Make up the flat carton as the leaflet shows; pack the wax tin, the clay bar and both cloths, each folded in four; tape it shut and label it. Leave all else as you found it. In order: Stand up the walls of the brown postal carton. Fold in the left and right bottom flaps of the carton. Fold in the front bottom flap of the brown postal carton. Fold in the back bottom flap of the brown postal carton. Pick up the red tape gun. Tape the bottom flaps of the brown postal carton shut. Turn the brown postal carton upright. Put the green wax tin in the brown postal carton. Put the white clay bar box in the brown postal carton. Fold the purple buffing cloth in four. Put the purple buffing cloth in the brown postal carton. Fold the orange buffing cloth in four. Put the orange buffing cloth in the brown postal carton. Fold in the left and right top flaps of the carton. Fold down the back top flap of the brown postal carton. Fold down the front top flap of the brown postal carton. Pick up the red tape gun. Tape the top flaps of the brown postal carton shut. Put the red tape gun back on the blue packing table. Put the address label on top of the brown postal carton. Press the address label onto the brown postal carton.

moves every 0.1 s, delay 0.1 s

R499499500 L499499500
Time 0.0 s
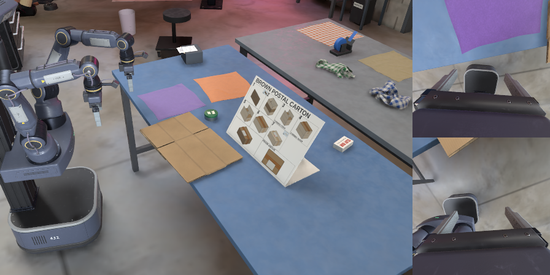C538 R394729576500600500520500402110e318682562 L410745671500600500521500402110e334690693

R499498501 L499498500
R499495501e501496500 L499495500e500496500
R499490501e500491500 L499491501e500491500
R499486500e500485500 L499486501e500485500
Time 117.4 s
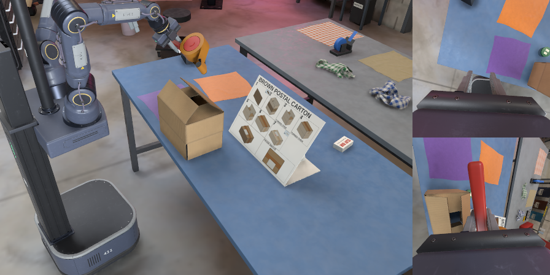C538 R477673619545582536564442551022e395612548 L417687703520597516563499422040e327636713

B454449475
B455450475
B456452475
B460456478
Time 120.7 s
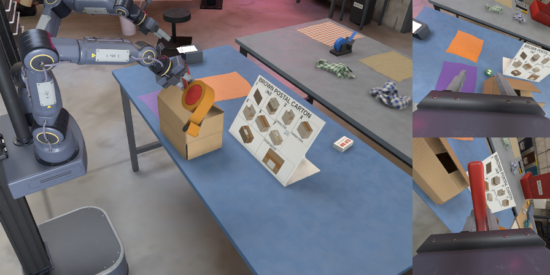C538 R494674548565568534574433495022e391613488 L460674655568569526553479418070e345639660

R520500495510510498500 L530476508504503482500
R521500494512511498500 L532473507505504481500e510511504
R520500494512511498500 L530472505506505482500
R520499493513510497500 L527472501506506482500
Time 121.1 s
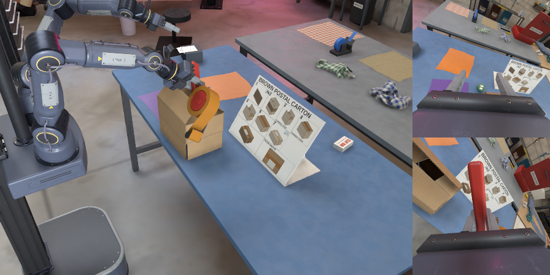C538 R502675546570563535571434475022e395614488 L472665658582550527545472415070e347642661

R519500494513509497500 L524473499506507483500
R519500492513510498500 L523474495506508484500
R518500493513509499500 L521476492506509485500
R517500493513508499500 L518479489506510486500
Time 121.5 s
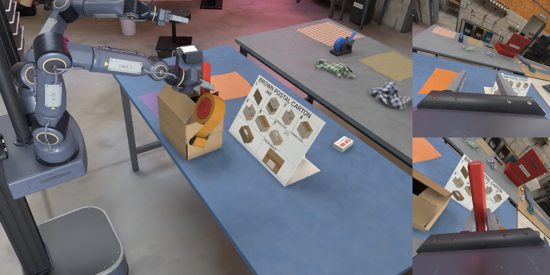C538 R510676544577553536564440452022e400616489 L483654658594527521529470409070e352646662

R516501493513508498500 L515481487507510487500
R515500493513508498500 L513483484507511489500e511514504
R515500493513507499500 L512485481507513490500
R514500492513506499500 L510490480507514491500
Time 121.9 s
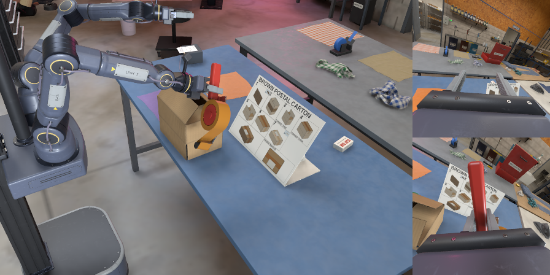C538 R518677542582544537557451434022e405617490 L491646652599509508510476404070e356650663

R514501492513506499500 L509494476508514492500
R512501493513505499500 L506498475508514494500
R511501494513504499500 L503500476508513496500
R510502493513504499500 L501501476508514497500
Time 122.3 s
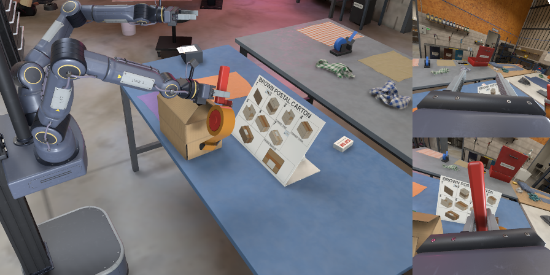C538 R524678539585536538550465421022e410620488 L496645643599498489489486402070e359648659

R509502495513504499500 L500508474508515499500
R509502495514504500500 L498513474508516500500
R508502495514503500500 L497518473509516502500
R507502495514502500500 L495522473509516504500
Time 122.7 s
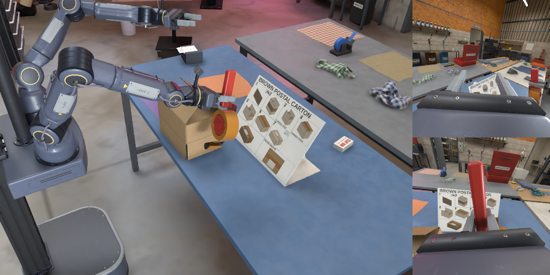C538 R529679537588527540545481413022e415624485 L496647633595498468468498405070e362640651

R506502495514501500500e512517483 L493525474510516505500
R505503495514501500500 L491528478510515506500
R505503496514501500500 L489530480510515507500
R503502498512500500500 L489528485508512507500
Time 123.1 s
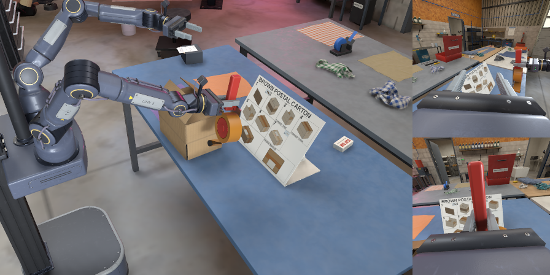C538 R532681535588519543543501410022e420631478 L494657622585510448448508415070e366640647

R502501498509500501500 L491522490506509506500
R500501498507500501500 L491519492506508506500
R500501499507500501500 L491518493506507506500
R500501499507499500500 L490519494506507506500
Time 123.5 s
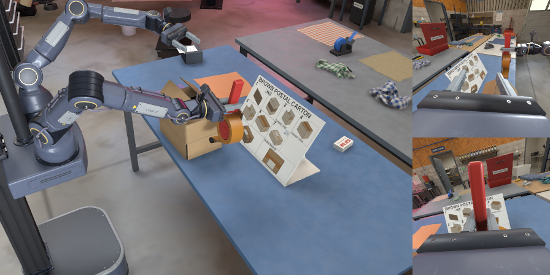C538 R534683534588513545543515411022e422635474 L491668617575523438435511425070e370641645

R500501499507499500500 L490519496505506506500
R499502499507499501500 L490520496505506506500
R499501499507499501500 L489520496506506507500
R499500499507499501500 L489520498506506507500
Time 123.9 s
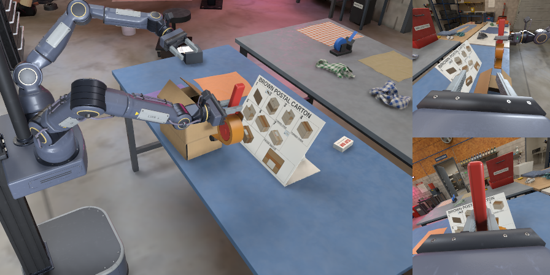C538 R535684533588509547544524413022e424640471 L488676614566535434427510432070e372642643

R499501499507499501500 L488520499506506508500
R499501499507499501500 L488520500506505508500
R499501499507499500500 L487519500506505508500
R498501499508499501500 L486520502506505508500e508502492
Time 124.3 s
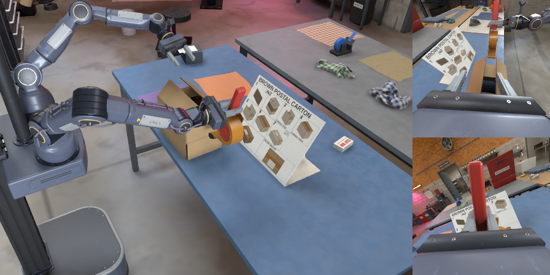C538 R535685533587506549544534417022e425644467 L484685614556547432421507439070e374642641

R498502499508498501500 L486520503506505508500
R498501500507498501500 L486520503506505508500
R498501499507498501500 L486520504506504509500
R498500500505499501500 L490513503504503506500
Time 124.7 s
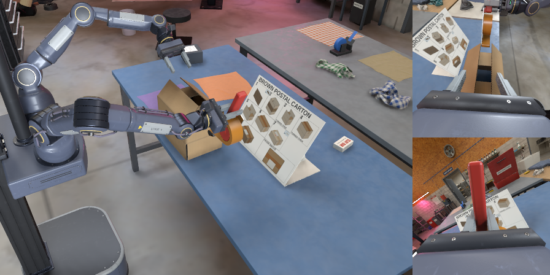C538 R535687532586502551546543422022e426649464 L479694615545559433416503445070e376643638

hold
hold
L498499500
hold
L498502500
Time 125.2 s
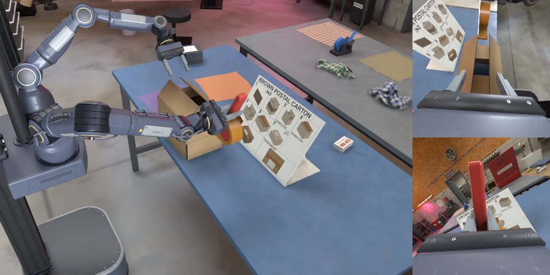C538 R535687532585500552546547424022e427651462 L476697615540564434415500448070e377644638

L498507500
L498512500
L498514501
L498515501
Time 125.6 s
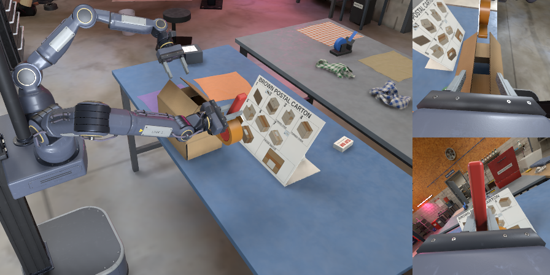C538 R535687532585500552546547424022e427651462 L476701615540564434415500448070e377644638

L498515500
L498515500
L498515501
L499516501
